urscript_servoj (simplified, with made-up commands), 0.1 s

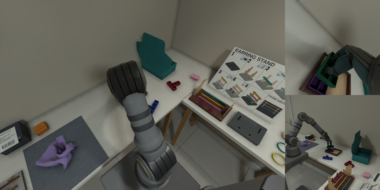R joints 2 28 -23 114 83 20 -91, 506 -139 871, -1 0 -100, 100 -8 -1, 16, tips 13 19 104, 12 59 105, 5 37 53. Torso joints 537. Base. Camera -2 108 1505, 49 -42 -76, -65 -76 0
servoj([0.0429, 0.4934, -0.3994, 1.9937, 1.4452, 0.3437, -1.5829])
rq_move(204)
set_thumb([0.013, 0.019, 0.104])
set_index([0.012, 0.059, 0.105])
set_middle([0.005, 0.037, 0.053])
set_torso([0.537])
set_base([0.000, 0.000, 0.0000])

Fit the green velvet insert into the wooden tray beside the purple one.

servoj([-0.2252, 0.5831, -0.6447, 1.9560, 1.2565, 0.1863, -0.9185])
rq_move(253)
set_thumb([0.014, 0.033, 0.101])
set_index([0.014, 0.046, 0.102])
set_middle([0.006, 0.037, 0.053])
set_base([0.000, 0.000, 0.0001])
